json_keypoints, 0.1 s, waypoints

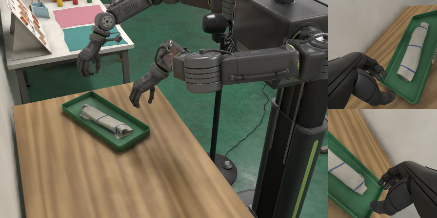R 558 -413 145, 1 2 -100, 87 48 2, 32, tips 13 17 104, 18 62 105, 3 62 105, -10 62 102, -23 64 91. L 439 -153 147, 2 0 -100, -99 10 -1, 32, tips 12 -17 105, 18 -62 106, 3 -62 105, -11 -62 102, -23 -63 91. Base. Camera 757 861 860, -30 -76 -58, -93 36 0
{"right": {"points": [556.5, -415.1, 265.3, 535.1, -425.8, 144.8, 580.9, -400.5, 145.8], "thumb": [12.8, 16.9, 104.5], "index": [18.0, 62.0, 105.4], "middle": [2.9, 61.6, 104.7], "ring": [-10.2, 62.5, 101.8], "little": [-23.3, 63.9, 91.5]}, "left": {"points": [437.5, -153.4, 266.5, 413.3, -150.1, 146.2, 465.4, -155.6, 146.9], "thumb": [12.5, -16.8, 104.7], "index": [17.6, -62.0, 105.8], "middle": [3.2, -61.6, 105.4], "ring": [-10.7, -62.1, 102.0], "little": [-23.1, -63.4, 91.4]}, "base": [0.0, 0.0, 0.000]}

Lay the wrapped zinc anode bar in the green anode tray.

{"done": true}
